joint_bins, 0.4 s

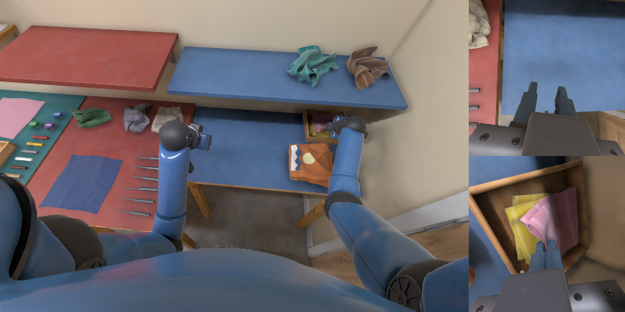R joints 16 30 66 8 -58 -103, 731 -374 861, 62 -5 -78, 78 -7 62, 5. L joints -7 4 136 2 -107 -2, 492 160 1010, 53 -9 -84, -17 -99 0, 30. Torso joints 674. Base. Camera 98 7 1584, 51 6 -86, 11 -99 0

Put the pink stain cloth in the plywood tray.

128 130 125 124 113 130 16 128 128 128 128 128 128 81 128 128 128 128
